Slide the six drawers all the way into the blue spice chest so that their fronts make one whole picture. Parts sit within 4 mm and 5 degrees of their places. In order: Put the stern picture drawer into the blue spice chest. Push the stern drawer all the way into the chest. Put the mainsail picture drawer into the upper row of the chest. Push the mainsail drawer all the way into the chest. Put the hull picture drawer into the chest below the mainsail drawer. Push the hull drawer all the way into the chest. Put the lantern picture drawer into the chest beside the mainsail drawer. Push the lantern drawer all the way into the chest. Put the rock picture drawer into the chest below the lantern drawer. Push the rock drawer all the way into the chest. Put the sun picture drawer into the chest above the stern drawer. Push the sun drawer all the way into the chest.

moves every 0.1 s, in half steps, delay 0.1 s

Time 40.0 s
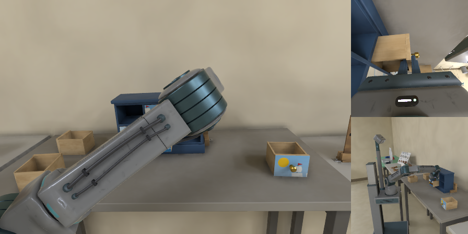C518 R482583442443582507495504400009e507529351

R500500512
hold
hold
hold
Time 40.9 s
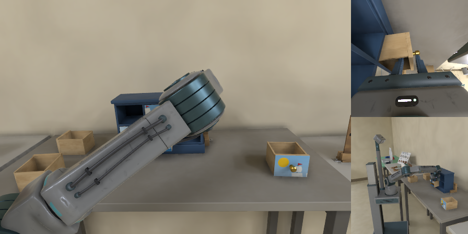C518 R482584446443582508495506400032e507530353

R511486498
R517474497499504498500
R522464494496508498500
R517464490494520494500
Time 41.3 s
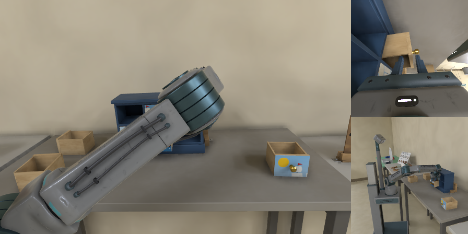C518 R484580445444582509493506400032e506529353

R509472483491538489500
R497482479489554485500
R486494476489566485500e450420434
R481500476493574488500e436416433
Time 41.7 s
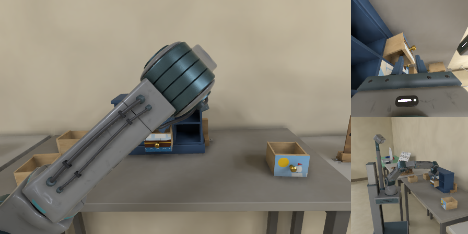C518 R486574441455587519462501407032e501517345

R480500474497576490500e420412438
R480504477500576493500
R483516482503576498500
R488528488508576502500
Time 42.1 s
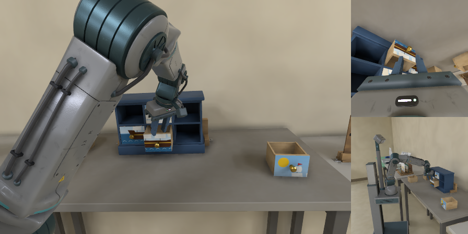C518 R481575436477590537419503442032e484499332

R492540493514574504500
R493542504515568505500
R496536516516556507500
R499524531513538506500
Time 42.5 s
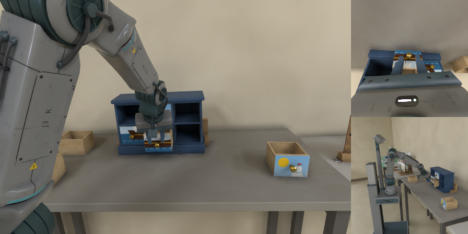C518 R479583436495586551401503486032e465488331

R502508543509520504500
R503494554504510502500
R504488558
R502488559
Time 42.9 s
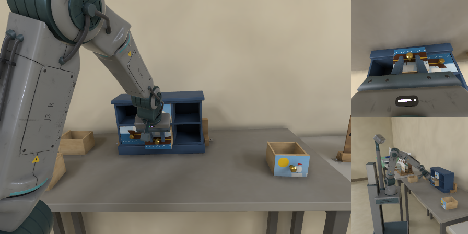C518 R480585446503582557400500506032e462488339

R503488554
R503492545
R501494534
R501496522
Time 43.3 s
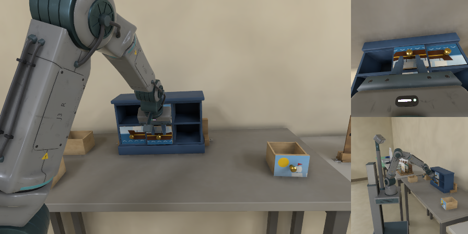C518 R480583456503582557400500506032e464490347

R501498513
R501500509
R500498504
R500498504502500499500
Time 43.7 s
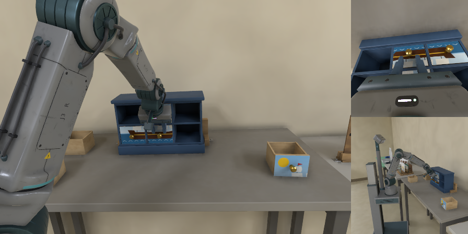C518 R480582459503582557400500506032e464491350

hold
hold
R500494493
R500488479
R496482458
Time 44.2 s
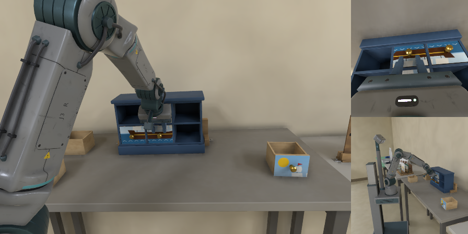C518 R480582458503582557400500505032e464491349

R492476442498496497500
R475474433496488489500
R456478433494478482503
R443486443491468477500
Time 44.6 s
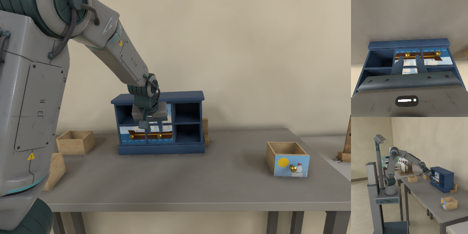C518 R476576445504583556400506499032e457486339

R439492455489462474500
R438496465488462475500
R443500471487468482500e445492488
R454502476488472488500e488498484
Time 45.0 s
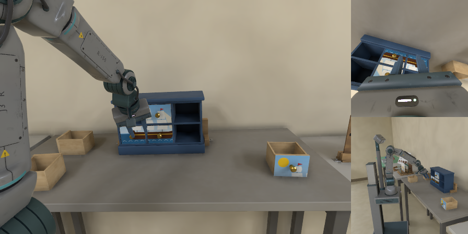C518 R463575436506586551407523473035e440481333

R461500477489472490500e521502476
R459498478489472490500e530502476
R452498477488470491504
R431500469482456497500
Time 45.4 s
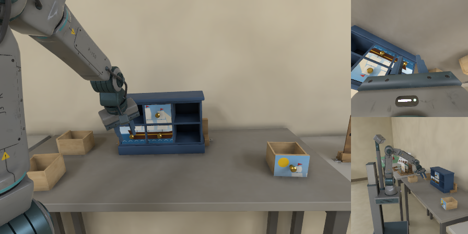C518 R454575431503589545416527452035e441481328

R408500461475440501500
R402502471478434506500e534508515
R405506488484436512500e525508534
R412508505489440513500
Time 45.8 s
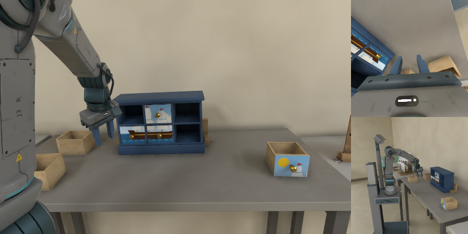C518 R435576425486595528444516419039e448483328

R422508518496446514500
R428510524501450513500
R420512530502446515500
R402516539506436518500e571554606
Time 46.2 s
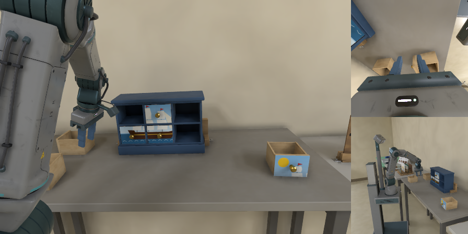C518 R419578429468593517480511403039e458487339

R395518543509432520500e561566620
R400516540512436521500e547572616
R421512532510448517500
R446508522507464512500
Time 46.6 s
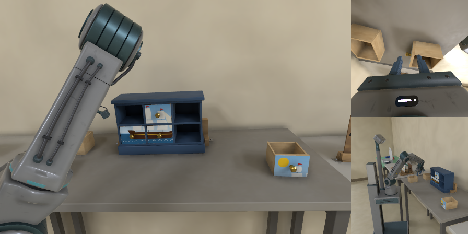C518 R398581437451587503525517405039e472500363

R468502512505480509500
hold
hold
hold
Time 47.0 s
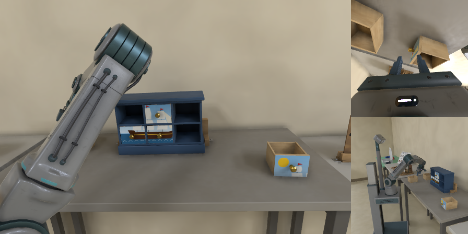C518 R392582440447585498537521409039e474507373

R500500500
R499502498499504498500
R499502494495508499500
R497504488488518500500
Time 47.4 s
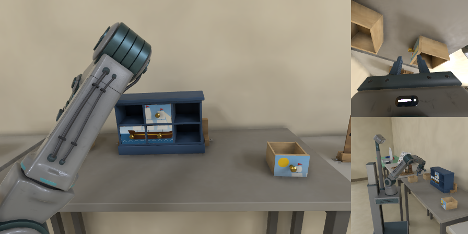C518 R392582439447585499535520408039e473507373

R498508480481530499500
R494512478478536499500
R491518477478534499500
R488526484484528500500
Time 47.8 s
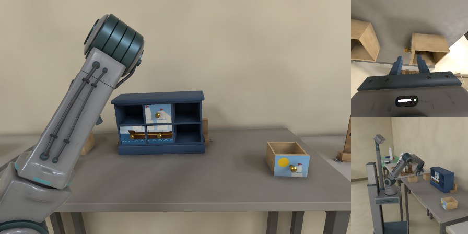C518 R391584435447585498514507401039e471503370

R481534491490516499500
R475536494496508500500
R477536497
R485530497500500500500
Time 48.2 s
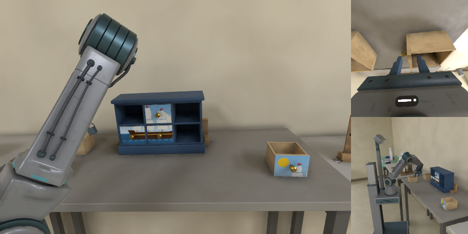C518 R386592433447585499503500400039e467502372

R488518500
R494510501500500500461
hold
hold
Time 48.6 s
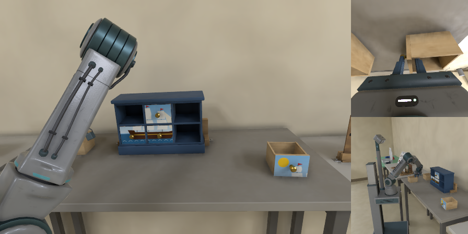C518 R384596433447585498503500400013e466504375

hold
R500494500
R502488499
R512480497500508496500
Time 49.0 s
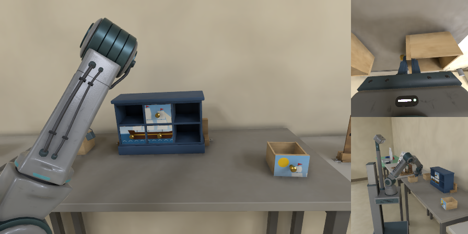C518 R384595433447585499503500400009e466504375

R530472496498520492500
R556468493496536486500
R582468489496554481500
R598470485494564478500
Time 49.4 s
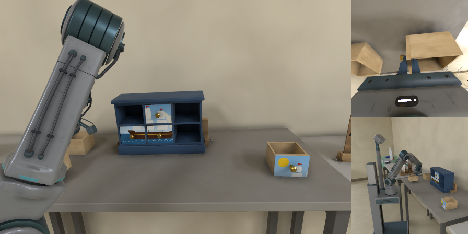C518 R393589432454589507483499401009e463497365

R608474483490570478500
R613476483489574481500
R614476482488576484500
R613476480487576486500
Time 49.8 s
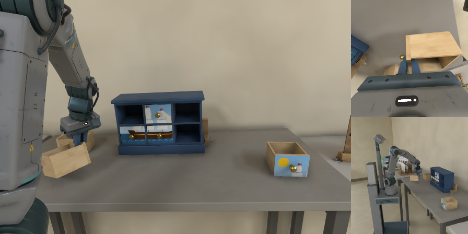C518 R417583429475595520435499424009e446484344

R615476479487576489500
R616476476489576493500
R616474476491576496500
R612476478495576499500
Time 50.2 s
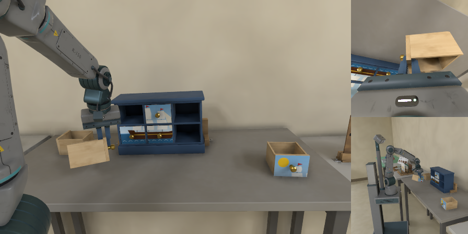C518 R441578424494598521404500471009e430481335

R610476482499576498500
R604476488501578497500
R600474493505578497500
R596476497509576495500
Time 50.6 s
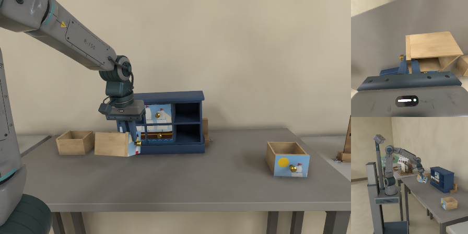C518 R464573420506598520404501528009e429481334

R589476497510576494500
R583476500511576491500
R577476501513576486500
R572476504510574482500
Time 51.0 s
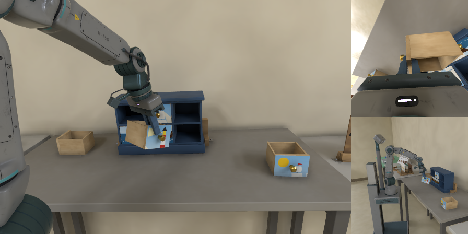C518 R484568420523595519435501576009e433481334

R567476512511574480500
R564480514508570479500e562510524
R556482516507564477500e568516532
R544484516505550481500
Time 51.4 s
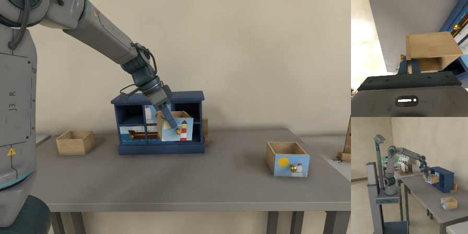C518 R496564421542590509476501597009e443482338

R526488513504532486500
R513494506502518492500
R505496501502510496500
R503498501
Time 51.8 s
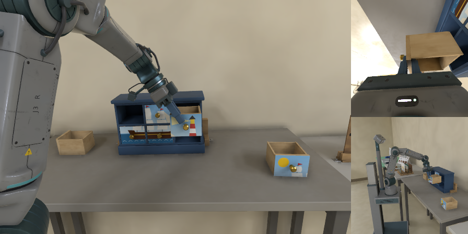C518 R503561424553585498504499600009e451485343

hold
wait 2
R500500504499500498500
R499500510
R498502520
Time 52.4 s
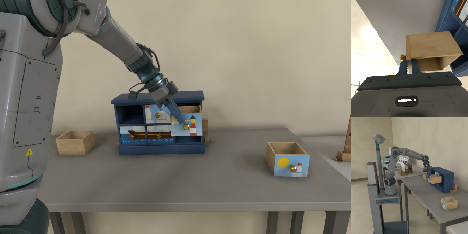C518 R503561424553585498505499600009e452485344

R499500526
R500500528
R500500528500498500500
R501500525
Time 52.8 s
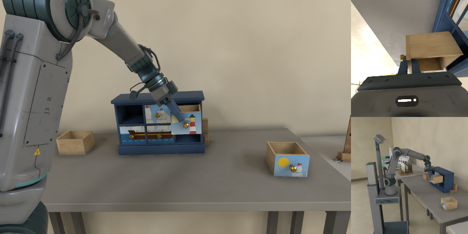C518 R503562429553585497506500600009e455487348

R502500524
R501498518
R500498512
hold
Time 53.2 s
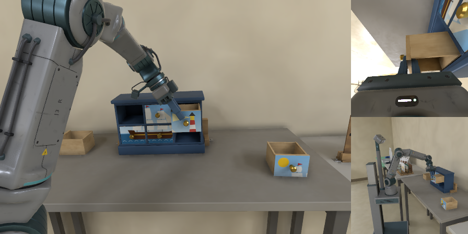C518 R503562434553585498505500600009e458489351

hold
hold
hold
R500500507502500499500
R501500518
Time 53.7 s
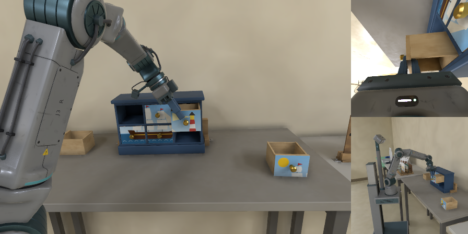C518 R503562435553585498505500600009e459490352

R502500531502500499500
R502502543504500500500
R502504547504500500500
R501502546504500500500
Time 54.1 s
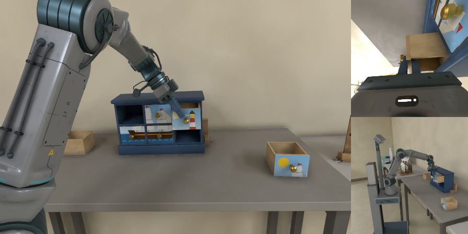C518 R504562441554584499505498600009e461492356

R502500536504500500500e518516522
R501500522
R502500511
hold
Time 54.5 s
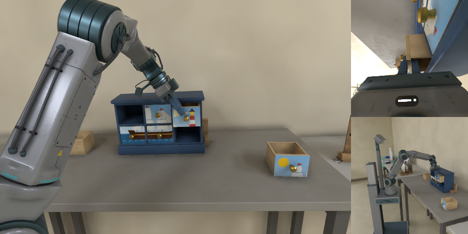C518 R504563449553585501505496600009e465496362

hold
R499498498
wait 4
R499498498
hold
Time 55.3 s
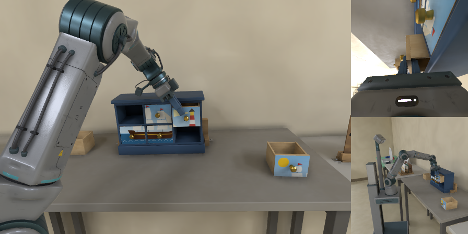C518 R504563449554584501505496600009e465496362

hold
hold
R500500500500500500523
hold
hold
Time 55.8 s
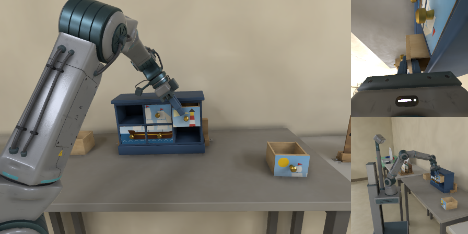C518 R504563449554584501505496600027e465496362

hold
R496494500
R491484501
R483472498500496500500
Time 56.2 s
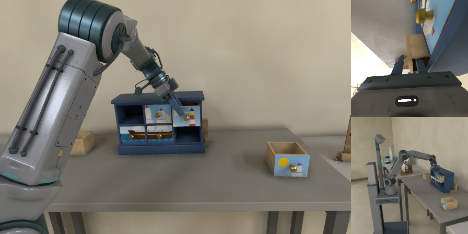C518 R504562449554584501505496600032e465496362

R478464494499490503500
R482464489495478507500
R493472483493460511500
R504484479492444514500e503480438
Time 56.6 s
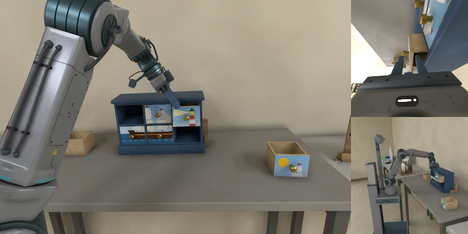C518 R500555447550586505493498600032e462493358

R510494473495432515500e510484429
R517500474498424513500e512486426
R517502474501422509500e517492425
R516506477505422504500e530500429
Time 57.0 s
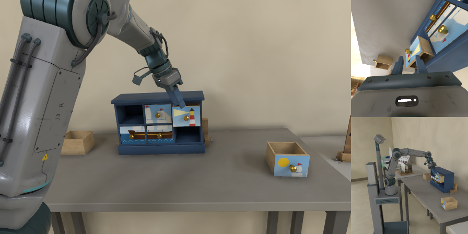C518 R502553442534591525445498583032e463489344

R515518482507420500500e549514430
R514528487511422496500e570530434
R511538496516426491500e588546437
R507538508516434488500
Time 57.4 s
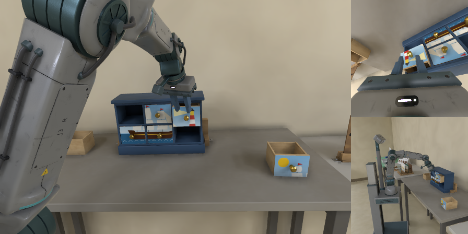C518 R505558439515588545408496539032e473492329

R505530520515448489500
R503518537510466494500
R503504549505482497500
R505494555
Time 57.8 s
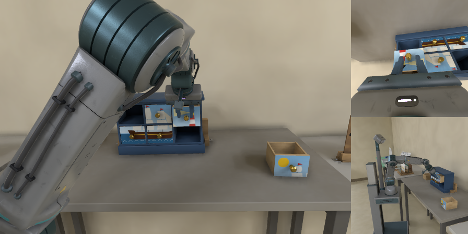C518 R506563444504582557400500507032e489502324

R502490555
R501492546502500499500
R501494534
R501496522
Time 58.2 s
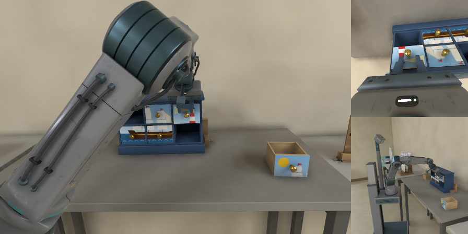C518 R507561455503582557400501505032e492505333

R502498515
R501498509
hold
hold
